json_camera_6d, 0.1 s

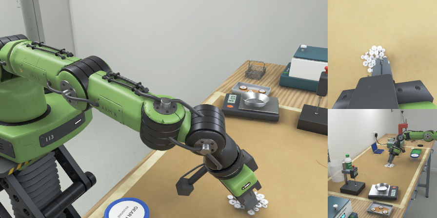R 171 185 638, 47 68 57, 40 41 -82, 6. Camera 475, 0 -90 -44
{"arm": {"position": [0.171, 0.185, 0.638], "rotation": [0.788, -0.611, 0.081, 0.403, 0.412, -0.817], "gripper": 0.006}}

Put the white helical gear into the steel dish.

{"arm": {"position": [0.169, 0.161, 0.629], "rotation": [0.786, -0.613, 0.079, 0.403, 0.412, -0.817], "gripper": 0.003}}
